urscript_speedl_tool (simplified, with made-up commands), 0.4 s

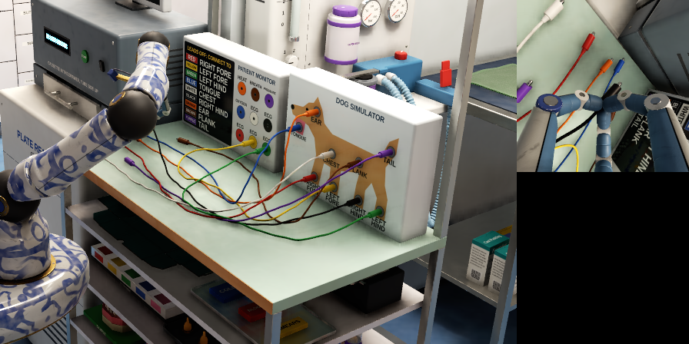R -246 746 2023, -14 84 52, 66 -31 68, 3, tips 0 -9 134, 8 4 132, -9 6 134. Base. Camera 842, 2 40 92, 100 -5 0

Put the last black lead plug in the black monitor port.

speedl(in_tool([-0.123, 0.030, -0.126, -0.38, -0.15, 0.58]), a=5)
rq_move(255)
set_thumb([0.000, 0.000, 0.000])
set_index([0.000, 0.000, 0.000])
set_middle([0.000, 0.000, 0.000])
set_base([0.000, 0.000, 0.000])
